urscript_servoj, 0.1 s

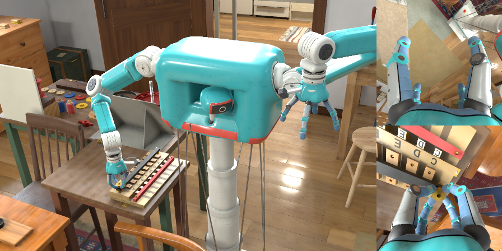R joints -7 63 -38 122 42 -74 66, 211 -373 78, -1 0 -100, 94 -34 -1, 20, tips 0 -17 123, 16 0 123, 0 17 123, -18 0 122. L joints 14 123 14 123 -48 94 -51, 270 379 559, 0 0 -100, 1 -100 0, 126, tips 0 73 123, 73 0 123, 0 -73 123, -73 0 123. Torso joints 631. Base. Camera 1318 573 1162, -76 -41 -50, -45 89 -6
servoj([-0.1178, 1.0998, -0.6583, 2.1365, 0.7318, -1.2845, 1.1487]) # right
rq_move(214) # right
set_thumb([0.000, -0.017, 0.123]) # right
set_index([0.016, 0.000, 0.123]) # right
set_middle([0.000, 0.017, 0.123]) # right
set_ring([-0.018, 0.000, 0.122]) # right
servoj([0.2389, 2.1441, 0.2464, 2.1410, -0.8332, 1.6330, -0.8925]) # left
rq_move(0) # left
set_thumb([0.000, 0.073, 0.123]) # left
set_index([0.073, 0.000, 0.123]) # left
set_middle([0.000, -0.073, 0.123]) # left
set_ring([-0.073, 0.000, 0.123]) # left
set_torso([0.631])
set_base([0.000, 0.000, 0.0000])

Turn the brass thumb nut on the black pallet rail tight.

servoj([-0.1865, 1.0243, -0.5405, 2.1319, 0.7208, -1.3566, 1.5679]) # right
rq_move(244) # right
set_thumb([0.000, -0.002, 0.115]) # right
set_index([-0.007, 0.000, 0.109]) # right
set_middle([0.000, -0.007, 0.109]) # right
set_ring([0.005, 0.000, 0.110]) # right
servoj([0.2388, 2.1460, 0.2480, 2.1399, -0.8312, 1.6334, -0.8929]) # left
